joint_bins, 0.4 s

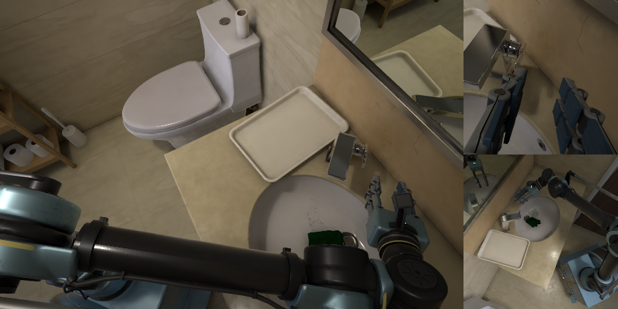R joints 78 24 108 57 80 97, 621 -713 994, 84 -1 -55, -1 -100 0, 40. Camera 336 -518 1603, 41 24 -88, 32 -94 -11

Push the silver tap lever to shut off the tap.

135 124 121 130 134 124 247
